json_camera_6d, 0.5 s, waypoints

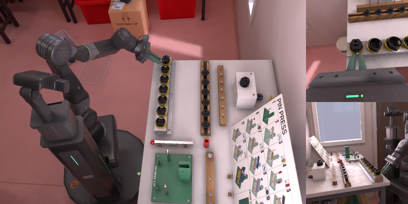R 26 -211 1486, 78 40 48, -9 83 -55, 9. Base. Camera 1155, -11 -56 -82
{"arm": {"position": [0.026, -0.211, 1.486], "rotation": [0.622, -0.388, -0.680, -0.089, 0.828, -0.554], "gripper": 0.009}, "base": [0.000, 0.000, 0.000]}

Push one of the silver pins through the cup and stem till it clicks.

{"arm": {"position": [0.026, -0.210, 1.486], "rotation": [0.622, -0.388, -0.680, -0.089, 0.828, -0.554], "gripper": 0.024}, "base": [0.000, 0.000, 0.000]}
